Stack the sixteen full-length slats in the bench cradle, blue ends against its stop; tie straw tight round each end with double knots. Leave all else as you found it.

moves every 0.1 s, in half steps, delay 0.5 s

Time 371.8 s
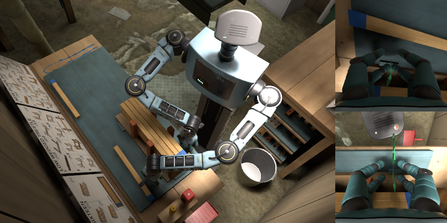C562 R541841388500600500563500422025t518479631i519521631m481521631r481479631e476763421 L496843344495600506421492561026t519521631i519479631m481491628r481509628e573767345

R496504524450500467500 L505380506506494540500
R498502522453500469500 L507372505506494542500
R500502518461500474500 L507366505504494542500
R500502516472500479500 L507366505504494542500m500513493
R501502510483500488500 L507364505504494540500
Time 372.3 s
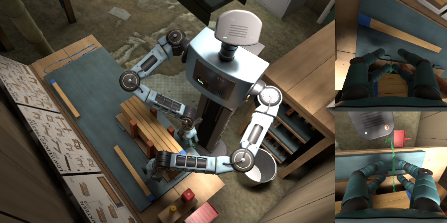C562 R541840391511598483561479423027t518478631i519521631m481521631r481479631e468763429 L496827344476597509419475554026t519521631i519479631m481491628r481509628e585762336

L507364505504494538500
L505366506501494532500
L505370506501494528500
L505370506500494524500
L505370508498494520500
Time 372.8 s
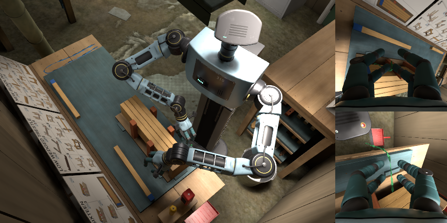C562 R541840394529584455553446434027t518478631i519521631m481521631r481479631e460769450 L496802345450586510427452549026t519521631i519479631m481491628r481509628e599757329

L505362508498492518500
L507358509498492516500
L507352509499492514500
L509352511499492514500
L509356511499492514500
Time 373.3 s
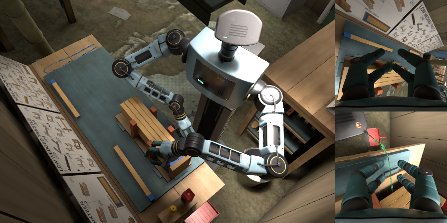C562 R541841394532582452551443436027t518478631i519521631m481521631r481479631e460770453 L496775346432573508438436545026t519521631i519479631m481492628r481509628e607751327

L509364511499492512500
L507378509499492510500
L507394509499494508500
L505418508499494508500
L505442506
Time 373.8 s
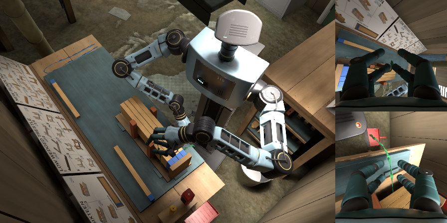C562 R541841394532582452551443436027t518478631i519521631m481521631r481479631e460770453 L497746347424565503443430543026t519521631i519479631m481492628r481509628e607741327

L504466504
hold
hold
hold
hold
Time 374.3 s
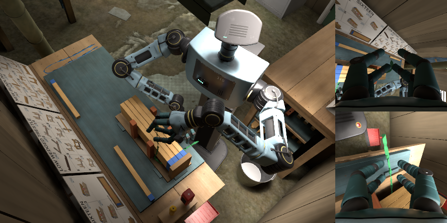C562 R541841394532582452551443436027t518478631i519521631m481521631r481479631e460770453 L498722348419559499445426540026t519521631i519479631m481492628r481509628e603731328

hold
hold
hold
hold
hold
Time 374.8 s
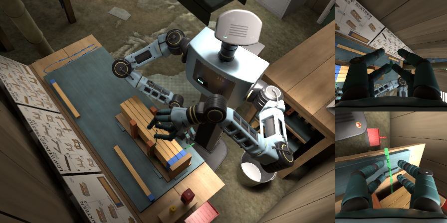C562 R541841394532582452551443436027t518478631i519521631m481521631r481479631e460770453 L499718348419558498446426540026t519521631i519479631m481492628r481509628e603730328

hold
hold
hold
R504500498509500505500
R505502491518500514500
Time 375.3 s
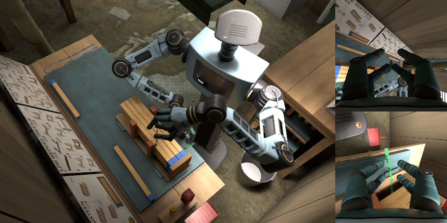C562 R541841394532582452551443436027t518478631i519521631m481521631r481479631e460770453 L499718348419558498446426540026t519521631i519479631m481492628r481509628e603730328

R508506483535498525500
R514510476548498535500e550468364
R517512472556498540500e573468352
R519510472559498544500
R518506478552498537500
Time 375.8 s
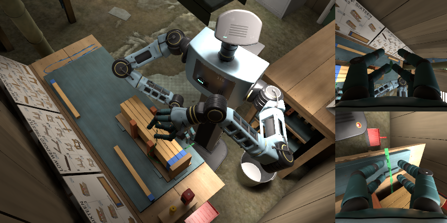C562 R541841394531582453552443436027t518478631i519521631m481521631r481479631e460770452 L499718348419558498446426540026t519521631i519479631m481492628r481509628e603730328

R514502484541498530500
R509500493524498518500
hold
hold
hold
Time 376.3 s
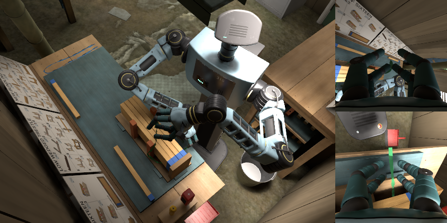C562 R542844390512597480561477424027t518478631i519521631m481521631r481479631e470765429 L499718348419558498446426540026t519521631i519479631m481492628r481509628e603730328

R500500502500500500500
hold
hold
R502504502
R502512502498500502500
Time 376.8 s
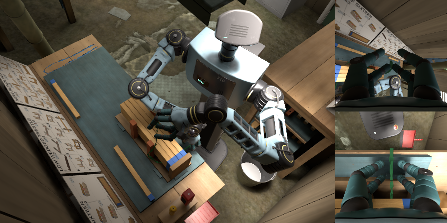C562 R544844388499600499563500423027t518478631i519521631m481521631r481479631e479764419 L499718348419558498446426540026t519521631i519479631m481492628r481509628e603730328

R502522504496502504500
R502528504496502504500
R502530504496502504500
R502528504
R502524504
R500520502
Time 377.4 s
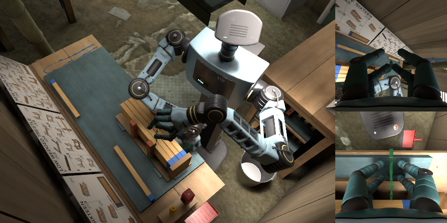C562 R544845388498600498563500423027t518478631i519521631m481521631r481479631e479765419 L499718348419558498446426540026t519521631i519479631m481492628r481509628e603730328

hold
hold
hold
Rt500501500
hold
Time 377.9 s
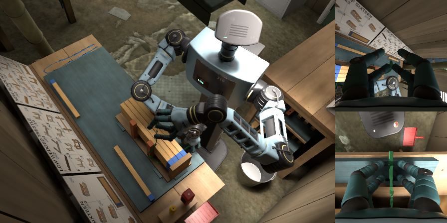C562 R544851388496600497563500422027t518478631i519521631m481521631r481479631e482768418 L499718348419558498446426540026t519521631i519479631m481492628r481509628e603730328

hold
Rm500496499r500505499
Rm500493498r500507498
hold
Rm500493498r500507498
Rm500494498r500506498
Rt500499501m500494498r500506498
Rm500494497r500506497
hold
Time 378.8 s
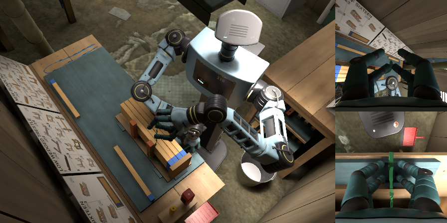C562 R544852388496600497563500422026t518479631i519521631m481519630r481482630e482768418 L499718348418558498446426540026t519521631i519479631m481492628r481509628e603730328

Rm500494497r500506497
Rm500494497r500506497
hold
hold
R499490506498496500500m500494497r500506497 L500504504
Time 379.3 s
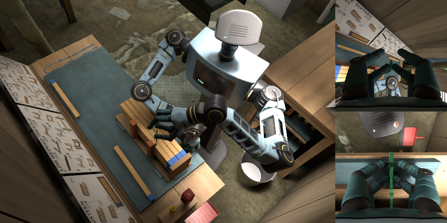C562 R544852388496600497563500422026t518479631i519521631m481509627r481491627e482768418 L499718348418558498446426540026t519521631i519479631m481492628r481509628e603730328

R497478512498492502500 L504510502
R496458517496486504500 L508520501500502500500
R494440521496480504500e479456496 L514530501
R490426521496476502500 L518542500502504500500
R488418521496474500500 L522550502502504498500
R484408518496470496500 L526558499504506498500
R484396516495466492500 L526562501504506498500
R479384512495462488500 L528566501504506498500
R477378510493458487500 L530568503504506496500
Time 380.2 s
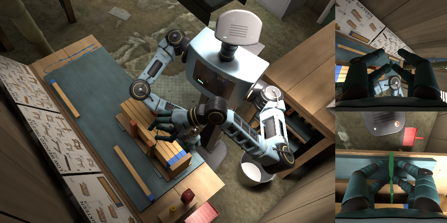C562 R544847390495600495567500426027t518478632i519521631m481509627r481491627e480765418 L500721348418558499447426540026t519521631i519479631m481492628r481509628e605731328

R475376511493454487500 L531568505504504496500
R473382509493452489500 L531566505505504493500
R473392509495452492500 L531566507511500489500
R471404509498454498500 L533566509520494482500
R469412509498452502500e478448542 L537568510535484470500e518506500
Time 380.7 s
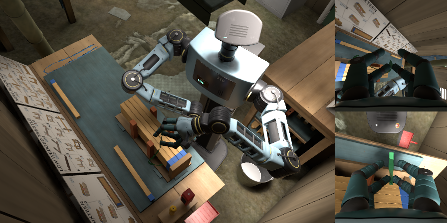C562 R541828393499600490581495442027t518478632i519521631m481509627r481491627e471753422 L505733347419558503447425540026t519521631i519479631m481492628r481509628e612739327

R467418509499452506500 L541570512550476459500
R465422510499450510500 L546572515563466447500
R463426512501448512500 L550576519572458438500
R461432510501446512500 L553576523578452434500
R461438508499446512500 L555576527579450430500
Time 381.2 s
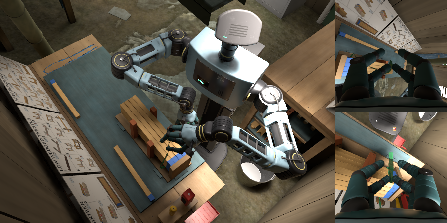C562 R535803395510599488596487474027t518478632i519521631m481509627r481491627e461738435 L512748348423563508442426534026t519521631i519479631m481492628r481509628e622745327

R462446506499448512500 L557574530577448432500
R466452503497450512500 L556570532572450436500
R470464499497452510500 L554566535562450441500
R471472495495452507500 L550562539553452446500
R473480493494452503500 L549562545547446449500
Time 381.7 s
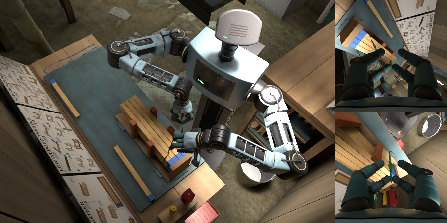C562 R528788396508599490599493509027t518478632i519521631m481509627r481491627e458731443 L522763352446581525416449485026t519521631i519479631m481491628r481509628e622747327

R473486491492450499500e489506531 L546562554547440447500
R473488491490448497500 L545562562548430441500
R473490489489448493500 L541558568550422437500
R472492487487448491500 L540556572550418435500
R474494487489450489500 L536550573548416435500
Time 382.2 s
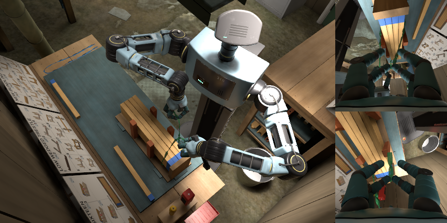C562 R521780396505599490591500542027t518478632i519521631m481509627r481491627e456730447 L533777358468582548418502442026t519521631i519479631m481492628r481509628e625751328

R476496486489454487500 L529544567542422441500
R478496486489460487500 L524536562537430448500
R481498488491468487500 L519526550530444459500
R483498488493478489500 L514518541523458469500e515494505
R488500485497486488500 L509510529514474480500e508494501
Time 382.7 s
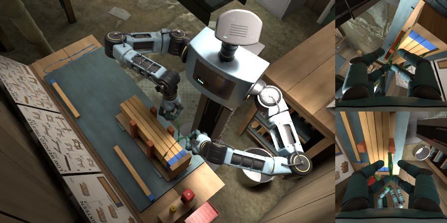C562 R516778394512598487572501569027t518478632i519521631m481509627r481491627e454732453 L541788370473576559460546421026t519521631i519479631m481492628r481509628e631754330

R496502478499494490500 L508504521
R507504469501498488500 L507500513502494496500
R518504460503500490500 L505498512500496500500
R527506449505500489500 L505498510
R532506442505500489500 L505498510500498500500
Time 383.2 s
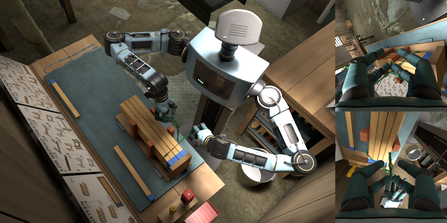C562 R512777391525596485551500586027t518478632i519521631m481509627r481491627e453737459 L545795381469571564516570430026t519521631i519479631m481492628r481509628e637755332

R538508438507500489500e521502429 L505498508500498500500
R540508436507500491500 L505496508
R538508438507502493500
R536508442508502495500 L501498506
R535512446508506499500
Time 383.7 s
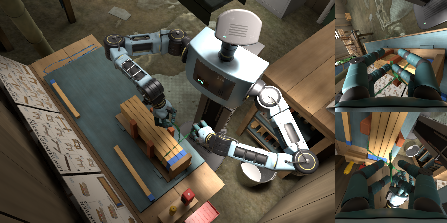C562 R513778384533594487549495587027t518478632i519521631m481509627r481491627e454739454 L546796384468570563524571434026t519521631i519479631m481492628r481509628e638754333

R535514450508508503500 L499500506
R535520452511514507500 L499500506
R535526454513518509500 L499500506
R534532458515520511500 L499500506
R530536461515522512500e548490443 L499500506
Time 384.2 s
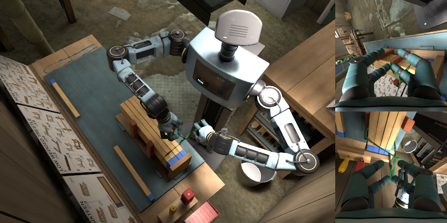C562 R520780371538592493548487587027t518478632i519521631m481509627r481491627e459740439 L547796385468570563525571434026t519521631i519479631m481492628r481509628e639754333

R523538469515522512500e545494449 L499502506
R518542476513520513500 L499502506
R512548483513518511500 L499500506
R509554487513518511500 L499500506
R505556489513518509500 L499498506
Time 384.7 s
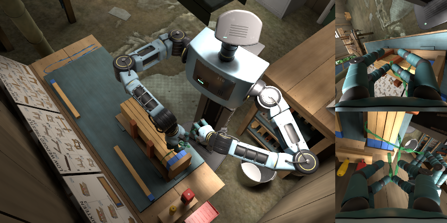C562 R528785360534594499557481580027t518478632i519521631m481509627r481491627e469739424 L546796386468570563525571434026t519521631i519479631m481492628r481509628e638754332

R503558492513516509500
R503556494511514507500 L501496506
R502550496509512505500 L501496506
R500542502504510504500 L503494508
R497536508502508502500e502510498
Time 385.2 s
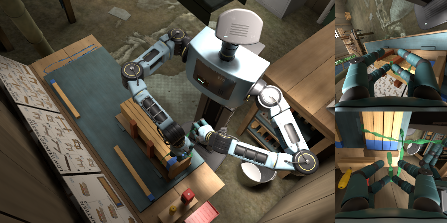C562 R531795355526596505569477569027t518478632i519521631m481509627r481491627e476741417 L546796386468570563525571434026t519521631i519479631m481492628r481509628e638754332

R493530513500506500500 L503496508
R489526515500506500500 L501496506
R489520515 L501496506
R491516513
L500498504
